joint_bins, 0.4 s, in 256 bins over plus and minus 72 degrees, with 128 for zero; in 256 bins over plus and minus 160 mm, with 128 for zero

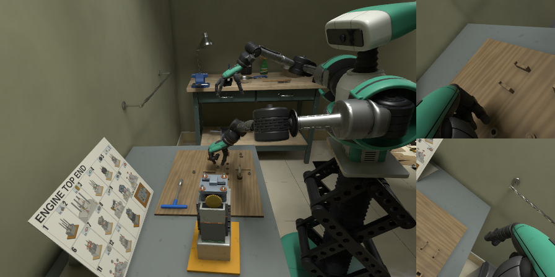R joints 92 68 -67 113 76 -78 35, 508 -245 321, 0 1 -100, 98 17 1, 96, tips 15 -13 123, 23 104 125, 6 106 125, -10 40 66, -22 39 59. L joints 93 11 -114 85 50 -55 84, 537 -56 42, -1 1 -100, -98 18 1, 13, tips 15 -27 125, 15 -66 125, 6 -44 74, -10 -40 66, -22 -40 59. Torso joints 279. Base. Camera 356 891 646, 21 -87 -44, -98 -21 -4

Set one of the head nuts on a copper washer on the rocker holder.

128 128 128 128 128 128 128 255 128 128 128 128 128 128 128 128 128 128 128 128 128 128 128 125 127 127 125 126 130 128 34 128 128 128 128 128 128 128 128 128 128 128 128 128 128 128 128 128 128 128
